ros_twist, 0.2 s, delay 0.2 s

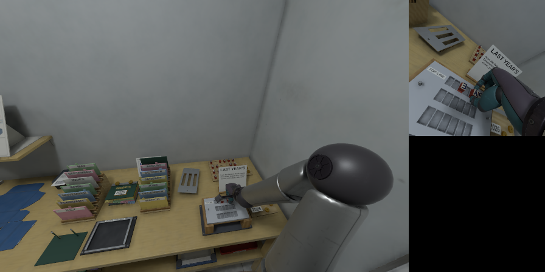R 458 -16 104, 6 0 -100, 100 4 6, 8, tips 15 31 124, 16 63 125, 6 45 62, -10 43 56, -22 41 51. Base. Camera 31 147 785, 84 -6 -54, -7 -100 0

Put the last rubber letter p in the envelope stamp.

twist: {linear: {x: 0.001, y: 0.000, z: 0.059}, angular: {x: 0.00, y: 0.00, z: 0.00}}
gripper: {position: 0.012}
thumb: {thumb_x: 0.000, thumb_y: -0.008, thumb_z: 0.000}
index: {index_x: 0.000, index_y: 0.000, index_z: 0.000}
middle: {middle_x: 0.000, middle_y: -0.004, middle_z: 0.027}
ring: {ring_x: 0.001, ring_y: -0.011, ring_z: 0.023}
little: {little_x: -0.003, little_y: -0.003, little_z: 0.012}
cmd_vel: {linear: {x: 0.000, y: 0.000}, angular: {z: 0.00}}
